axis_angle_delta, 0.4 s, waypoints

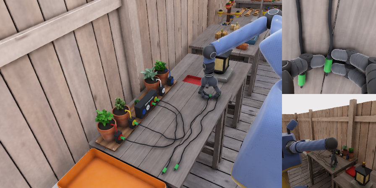R 597 -355 853, -7 -1 -100, 95 32 -7, 10, tips 0 -18 160, 15 14 160, -15 15 160. Base. Camera -112 859 1913, 63 -52 -58, -70 -71 -12

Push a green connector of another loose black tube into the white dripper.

position: -0.1 0.0 -0.3; rotation: -0.35 0.94 -0.01 0.4; gripper: 0.9; thumb: 0.0 -0.1 -0.1; index: 0.0 -0.7 0.0; middle: 0.0 0.2 0.0
base: 0.0 0.0 0.0
